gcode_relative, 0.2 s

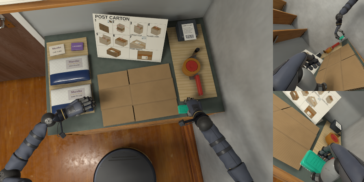R 498 -408 906, -1 1 -100, 100 8 -1, 42, tips 16 17 124, 21 74 125, 4 74 125, -12 74 122, -28 69 110. L 525 139 935, 25 -57 -79, -32 72 -62, 52, tips 15 -13 124, 21 -80 125, 4 -80 125, -12 -81 122, -28 -83 110. Base. Camera 352 -105 2034, 23 -1 -97, -4 -100 0

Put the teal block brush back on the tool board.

T1 G91 G1 X8.6 Y-44.8 Z-5.9 A-0.4 B-0.3 C2.6 S26.8
